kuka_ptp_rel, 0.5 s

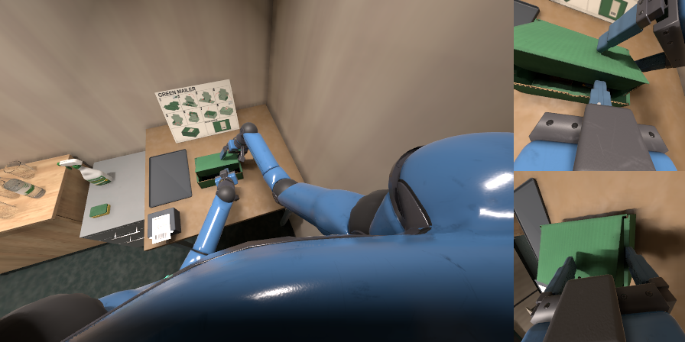R joints -8 28 67 25 -82 8, 627 -42 115, 15 44 -88, 4 -90 -44, 93. L joints -34 -1 93 -30 -45 48, 548 -2 107, 81 -11 -58, -3 -99 13, 0. Torso joints 761. Base. Camera 91 -21 870, 47 -15 -87, -30 -95 0

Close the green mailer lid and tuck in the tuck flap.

R: PTP_REL {A1 -5.20, A2 1.93, A3 -2.17, A4 -12.51, A5 -0.41, A6 4.86}
R: GRIP(94.0)
L: PTP_REL {A1 -0.20, A2 -2.38, A3 1.68, A4 -0.49, A5 0.47, A6 0.73}
L: GRIP(0.4)
